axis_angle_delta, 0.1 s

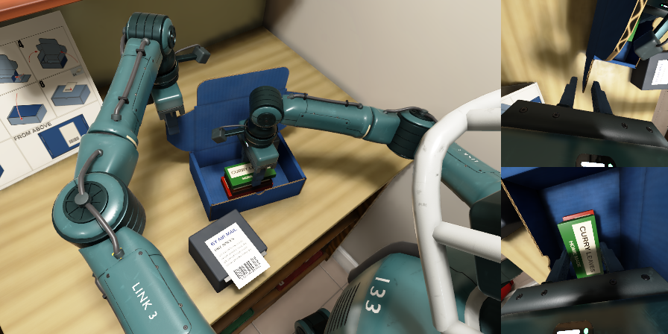R 495 -60 63, 0 1 -100, 99 -13 0, 54. L 602 86 187, -2 -10 -99, -99 15 0, 28. Base. Camera 113 270 758, 45 -39 -80, -50 -85 13

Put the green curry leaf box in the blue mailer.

right position: 0.1 0.0 -0.9; rotation: 0.78 -0.62 -0.11 0.1; gripper: 6.6
